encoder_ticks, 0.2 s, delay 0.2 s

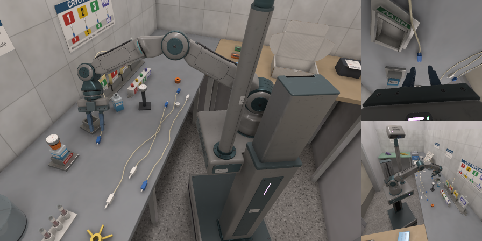R joints -71 58 20 59 14 70 77, 62 657 69, -52 -2 -86, 1 -100 2, 32. Torso joints 514. Base. Camera -594 397 711, 72 -9 -69, -10 -99 3
1246,2714,2278,2718,2210,2850,2920,32,514,0,0,2048

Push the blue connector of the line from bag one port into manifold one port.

1248,2740,2285,2727,2223,2815,2911,32,515,0,0,2048
